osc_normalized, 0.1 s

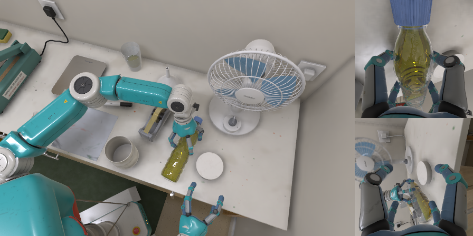R 539 -72 960, 76 57 -31, -60 42 -68, 108, tips 0 -61 123, 61 0 123, 0 61 123, -61 0 123. L 588 128 905, -4 -36 -93, 98 -20 3, 82, tips 0 48 123, 47 0 123, 0 -47 123, -50 0 123. Camera 453 -73 1660, 18 37 -91, 89 -45 -1

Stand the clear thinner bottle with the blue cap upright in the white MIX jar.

[0.000, 0.000, 0.000, 0.000, 0.000, 0.000, -0.71, 0.000, 0.000, 0.000, 0.000, 0.000, 0.000, 0.000, 0.000, 0.000, 0.000, 0.000, 0.000, 0.000, 0.000, 0.000, 0.000, 0.000, 0.000, -0.06, 0.000, 0.000, 0.000, 0.000, 0.000, 0.000, 0.000, 0.000, 0.000, 0.000, 0.000, 0.000]
